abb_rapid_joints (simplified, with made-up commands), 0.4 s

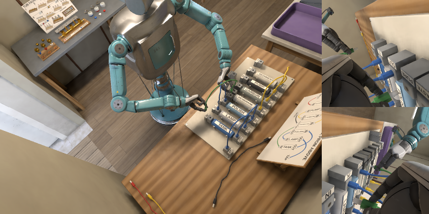R joints 46 46 -60 102 66 -21 -79, 559 -116 145, 85 16 -50, -16 99 3, 2, tips 15 35 124, 16 60 125, 6 45 63. L joints 45 35 -58 89 71 -21 -95, 595 90 116, 88 -15 -45, 18 98 2, 4, tips 17 -32 124, 17 -57 125, 7 -45 62. Torso joints 359. Base. Camera 868 -521 1147, -45 21 -87, 70 68 -20
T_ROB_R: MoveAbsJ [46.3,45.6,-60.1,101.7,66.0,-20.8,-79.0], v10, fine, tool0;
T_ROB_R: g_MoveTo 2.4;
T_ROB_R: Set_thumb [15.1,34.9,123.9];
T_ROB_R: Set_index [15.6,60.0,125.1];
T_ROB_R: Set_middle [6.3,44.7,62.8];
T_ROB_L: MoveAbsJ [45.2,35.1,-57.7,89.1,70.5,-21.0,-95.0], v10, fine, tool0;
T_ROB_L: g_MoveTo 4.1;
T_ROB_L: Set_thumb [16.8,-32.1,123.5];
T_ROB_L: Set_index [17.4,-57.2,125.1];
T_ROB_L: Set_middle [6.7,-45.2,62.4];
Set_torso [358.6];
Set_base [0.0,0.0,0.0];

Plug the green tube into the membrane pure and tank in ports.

T_ROB_R: MoveAbsJ [46.2,45.5,-60.0,101.7,65.8,-21.0,-78.8], v10, fine, tool0;
T_ROB_R: g_MoveTo 0.0;
T_ROB_R: Set_thumb [17.2,50.1,118.8];
T_ROB_R: Set_index [18.1,44.1,119.2];
T_ROB_R: Set_middle [6.2,44.8,63.5];
T_ROB_L: MoveAbsJ [45.6,34.7,-58.2,87.8,72.1,-20.6,-96.6], v20, fine, tool0;
T_ROB_L: g_MoveTo 0.0;
T_ROB_L: Set_thumb [18.6,-47.1,118.5];
T_ROB_L: Set_index [19.0,-42.5,119.2];
T_ROB_L: Set_middle [6.6,-45.2,63.2];
